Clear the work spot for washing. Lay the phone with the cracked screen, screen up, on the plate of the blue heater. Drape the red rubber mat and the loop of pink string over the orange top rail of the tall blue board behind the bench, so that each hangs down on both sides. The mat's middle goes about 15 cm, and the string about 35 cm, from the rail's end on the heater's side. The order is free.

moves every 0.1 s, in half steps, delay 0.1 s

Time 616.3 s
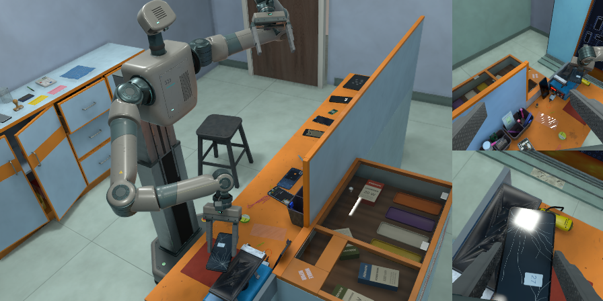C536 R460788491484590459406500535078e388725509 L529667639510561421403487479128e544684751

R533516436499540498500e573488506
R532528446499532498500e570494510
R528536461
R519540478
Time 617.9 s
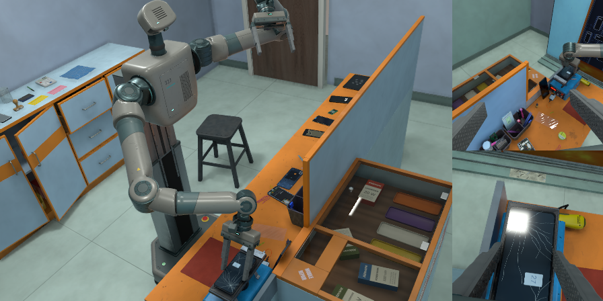C536 R469798478475590464418500557078e401726512 L529667639510561421403487479128e544684751

R498506501
R498506501
R497508502
R497510502
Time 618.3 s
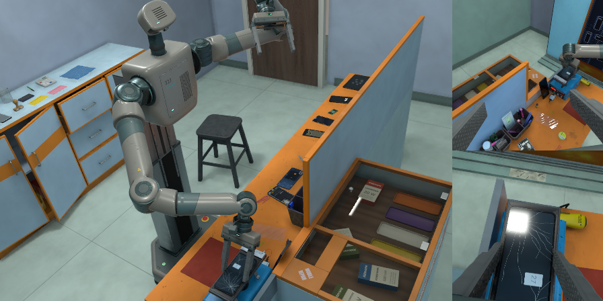C536 R469799478475590464418500557078e401726512 L529667639510561421403487479128e544683751

R498498501
hold
hold
hold
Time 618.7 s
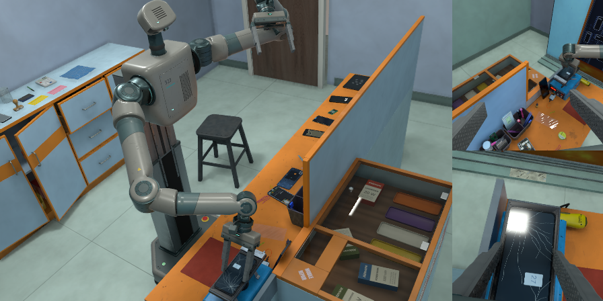C536 R469799478475590464418500557078e401726512 L529667639510561421403487479128e544684751

R497498502
hold
R497498502500500500521 L496500500
L490514488502502499500
R497494502 L483532473503504498500
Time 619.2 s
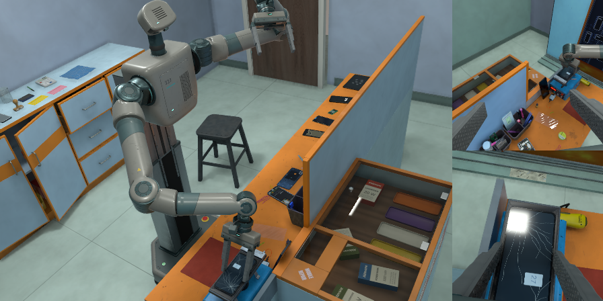C536 R469799478475590464418500557078e401726512 L529668638509561421403488479128e544684750

R498476501 L474558452506506498500
R495456503502502499512 L467578436506508498500
R474442519504504495500 L459592424506510498500
R448444538510506489486 L455598422508510497500
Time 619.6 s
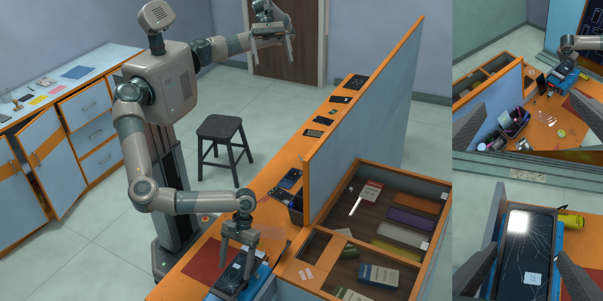C536 R468793479475590465418500558090e399724511 L524680628507563423402489483128e547688741

R420460560515506486500 L454600420508510497500
R403482575519508481487 L452600421510510496500
R394504584524510478500 L452600421508510497500
R395520585527512476491 L452600424510510496496
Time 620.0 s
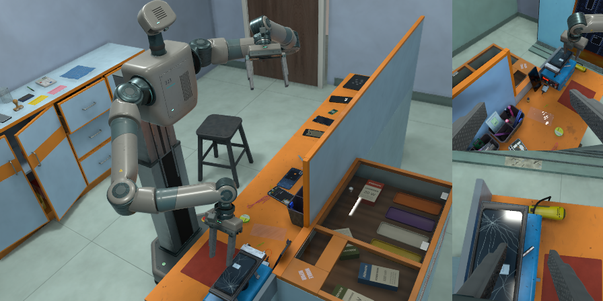C536 R455789489483595472420503561063e385722508 L518696616503567426401491488128e550695730

R403538583531514474500 L451604427508510497500
R414556581532514472495 L449604431508510497495
R424572574533516470500 L448606436508510497500e492562420
R434584568533516470496 L444606441508510495494
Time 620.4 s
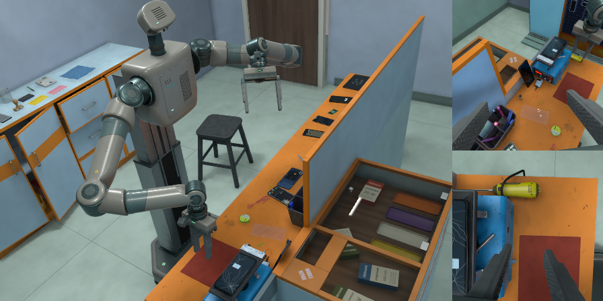C536 R439796502497599490426505567049e359721509 L509714602500571429400493494119e551705714

R444592561532516468500e402476522 L440608443508510495500
R450598555532514468497 L438608447508510497493
R455598552532514468500 L437608450508510497500
R457598551532514468497 L435608454508510497492
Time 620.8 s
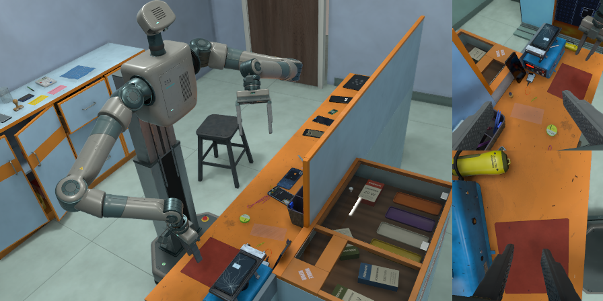C536 R429814514518598511434504575042e338716514 L498736591497575434400496500106e547720697

R460594549530514469500 L434608456508510497500
R462588545528514470500 L431608458508510497491
R468572535523512476500 L430608461508512497500e460562445
R476552525515510483500 L430608464508512497491e457560447
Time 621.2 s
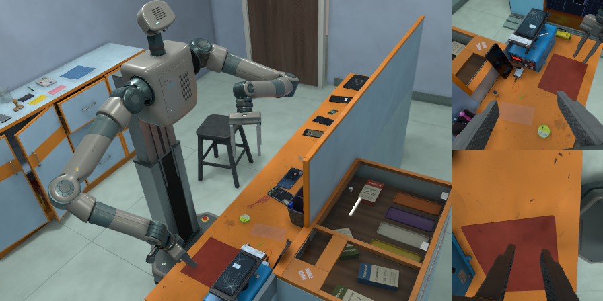C536 R422830521535590525441501581039e331718517 L486755582494578438400497507089e540732686

R486528516 L429608467508510497500e453558449
R495510510502502496500 L426610469508510497490
R499500506 L424608470508510497500
L424610470508510497490
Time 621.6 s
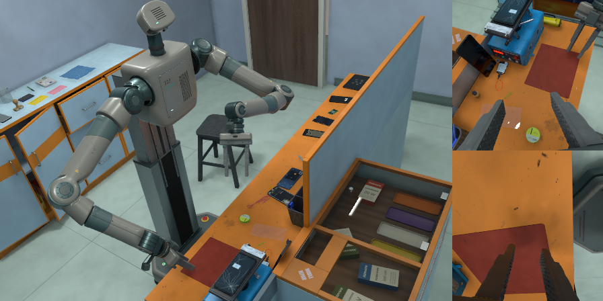C536 R420834523540588527443500582039e330720519 L473775576491581443401498513070e532743677

L427608471508510497500
L427608471508510497490
L427606471508510497500e441544455
L427608471508510497493e439540453
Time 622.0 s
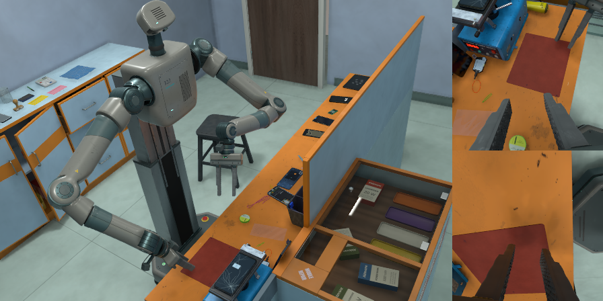C536 R420834523540588527443500582039e330720519 L461794570489585448402499519050e521752670

L430606468507510496500
L435606465505508497495
L440604462505508497500
L447602458
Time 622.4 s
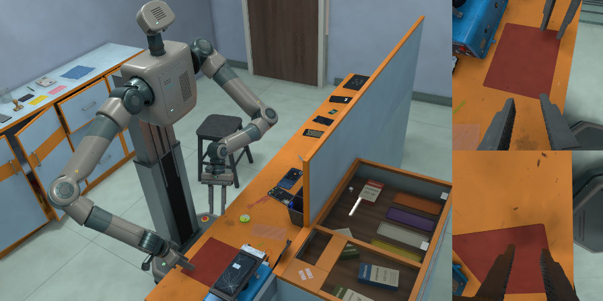C536 R420834523540588527443500582039e330720519 L450811564488587452403500524038e513757664

L457600454502504499500
L466592450
L476576458
L482554469
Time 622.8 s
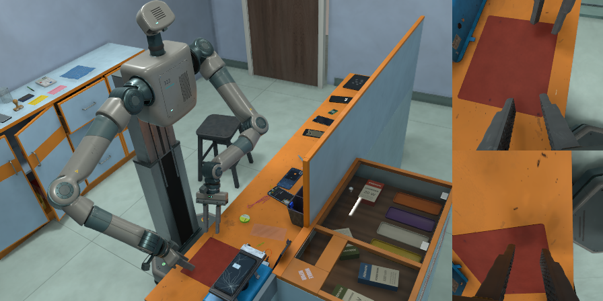C536 R420834523540588527443500582039e330720519 L443828556488588453403500526038e501763658

L491528482
hold
L500500500
hold
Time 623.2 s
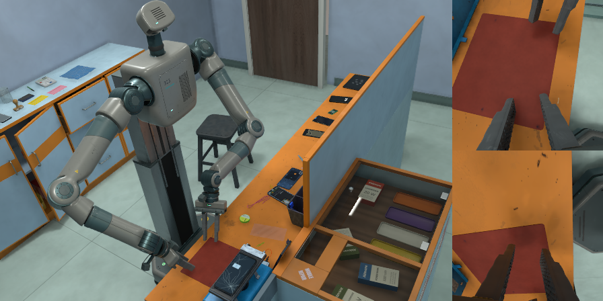C536 R420834523540588527443500582039e330720519 L441834552488587453403500526038e495765655

hold
hold
L499498503
R500498504 L499496506
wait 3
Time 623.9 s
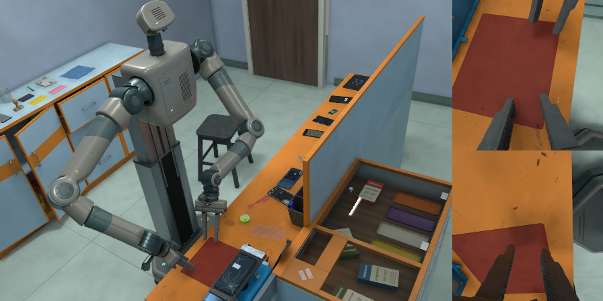C536 R420834523540588527443500582039e330720519 L441834553488587453403500526038e496765655

R499508503 L498506501
R499520503 L498514501
R499528503 L498520501
R498528501 L501522502
R498518501500500500500 L501522502
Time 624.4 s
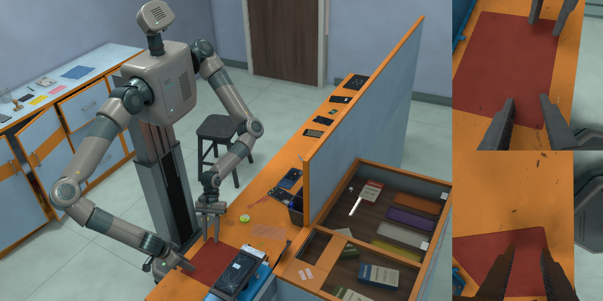C536 R420838523540588528443500582039e331723519 L441836552488587453403500526038e494766655

L499520503
R499504503500500500497 L499512503
R499504503500500500490 L499506503500500500462
R499502503501500497490 L499506503498500501500
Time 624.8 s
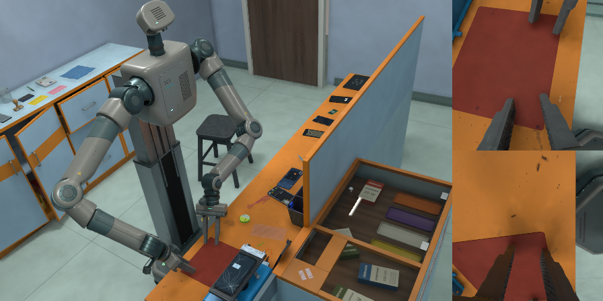C536 R420839523540587528443500582030e332724520 L441839552488587453403500526036e494767656

R498502501502500496490 L499504503497500502500
R498502501504500495490 L500504504495500503500
R498502501506500494490 L500504504492500503500
R498502501505500492491 L500504504492500503500e504506514
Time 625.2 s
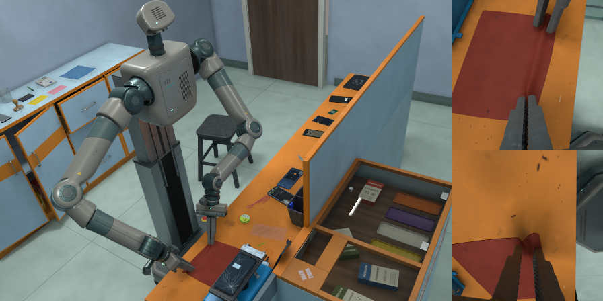C536 R421839523542586529443500582011e331724520 L441839552486586450403500526003e494768658

R497502502505500492495 L500504504492498503500e503504512
hold
hold
L500506504500500500500
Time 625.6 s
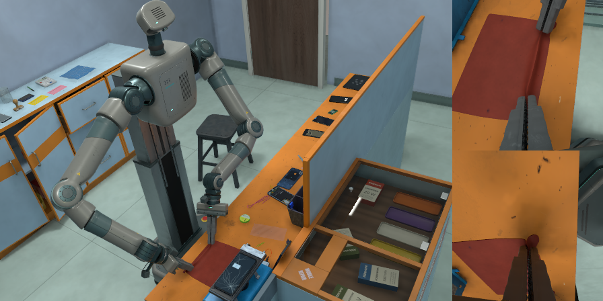C536 R421839523546583532443500582003e330725521 L441839552486583447403500526003e495768659

hold
hold
R499498503500500500500
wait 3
R500498500500500500504
hold
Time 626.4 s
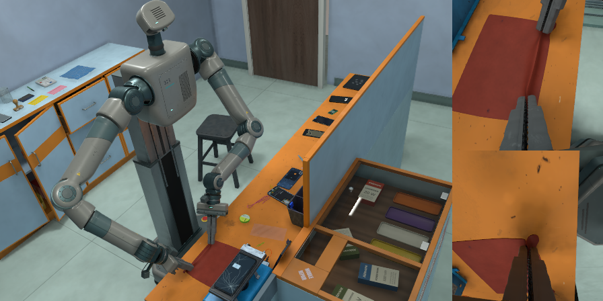C536 R421839523546583532443500582005e330725521 L441839552486583446403500526003e495768660

hold
hold
R499498503498500501495
hold
hold
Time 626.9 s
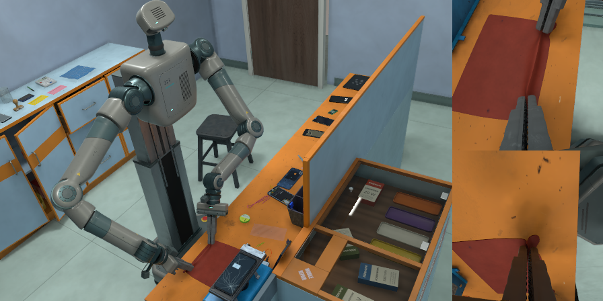C536 R421839523546583532443500582003e330725521 L441839552486583446403500526003e495768660

hold
R502480499 L504484502
R503458498 L507460500
R509422492 L513422494
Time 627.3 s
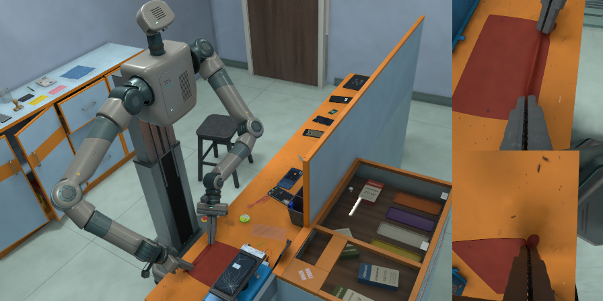C536 R421838523546583532443500582003e330723520 L441838552486583447403500526003e496767659

R514396491 L517396494
R520376490 L522378493
R523370495 L526372496e549446473
R534370502 L535374504499500498500e555442479
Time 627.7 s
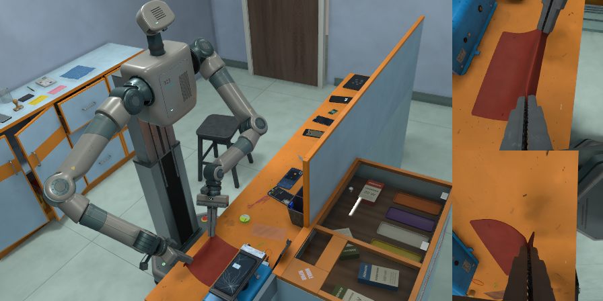C536 R423823521546583531443500582003e328714518 L444823551486583446403500526003e501763657

R547374511499498498500 L548376512
R561380521 L560384524500500496500
R569386530498500497500 L569390530
R575392536498500497500 L576398537498500497500
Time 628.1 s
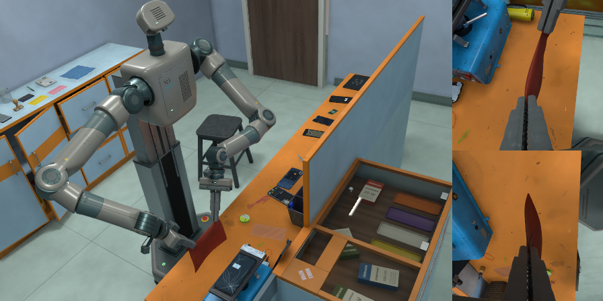C536 R432800523546583531443501582003e327703515 L452799552487583446403501525003e514751657

R579398542497500495500 L581402541498500497500
R586404545 L584408546497500495500
R588408549495500496500 L588412549
R590414549495500496500 L590416552498500494500
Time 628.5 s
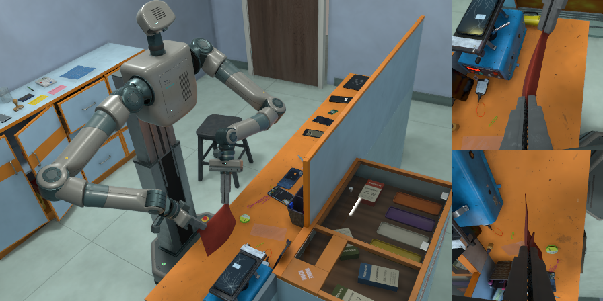C536 R446783530548583530443503582003e332706514 L466782559488582444403504525003e527742664

R593416553497500495500 L593418553497500495500e569434560
R594418554497500495500 L592420555497502495500e563436566
R594416554497500495500 L593420557497500495500e559434571
R594416554496500493500 L593420557
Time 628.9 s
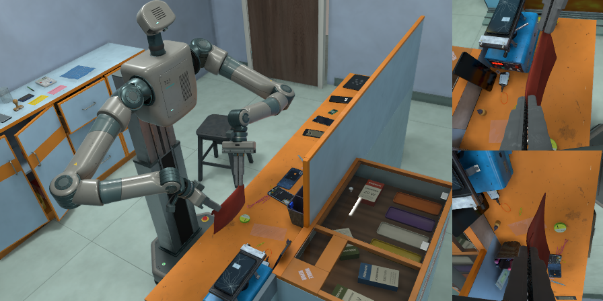C536 R462769538550582529443506582003e345715511 L483768568490581443404507526003e538731676

R594416554 L593420557498500494500
R594418554494500494500 L592420555
R592418555 L594422554497500495500
R592418555494502494500 L594420554497500495500
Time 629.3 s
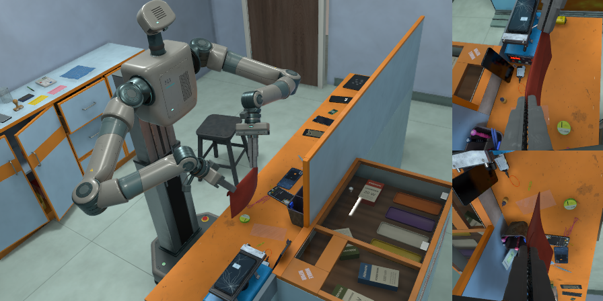C536 R478755547552581527443510582003e366721508 L499755577492581442404510526003e546720689

R592418555 L592422555497500495500
R589420555496500493500e653546524 L588424553497500495500
R583424549e665582551 L584430551497500495500
R582428550497500495500e680600578 L582430550497500495500
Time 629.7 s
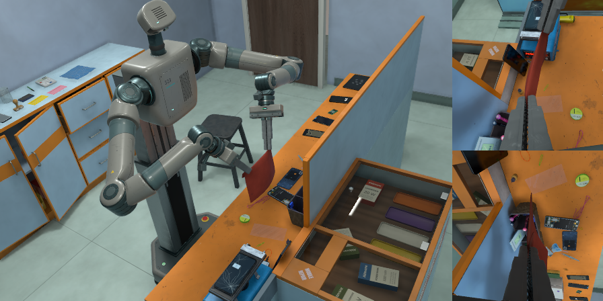C536 R494742557555580525443513581003e391728511 L515742586494580440404513526003e550711703

R583426549495502496500e686574588 L584426551497500495500
R589424550495502496500e677538584 L590424552498500494500
R590424549495502496500e658502573 L593424550497500495500
R592430541495502496500e632474556 L593430543497500495500
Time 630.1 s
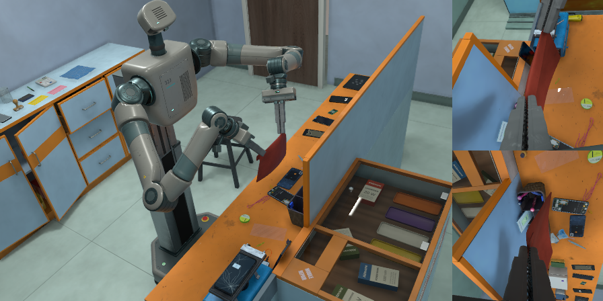C536 R507731564556579524444515581003e414737522 L528731593496579439405515526003e551704712

R593434531495500496500e608458540 L594434533
R593442517497500495500 L596444517498500494500
R595452501497500495500 L596452503
R591466483 L592468484
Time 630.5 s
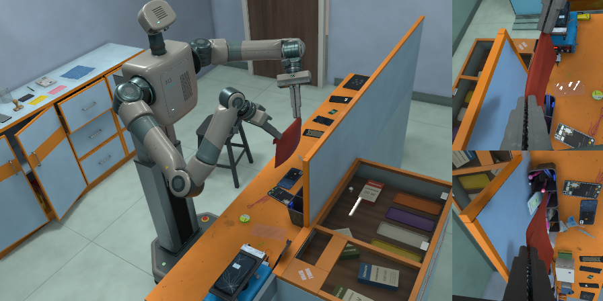C536 R526718570558578523444517581003e438729532 L547719600498578437405518526003e552697720

R588480468 L588478470
R581490456498502497500 L582490457
R576500447 L576500452
R571504443 L569506449
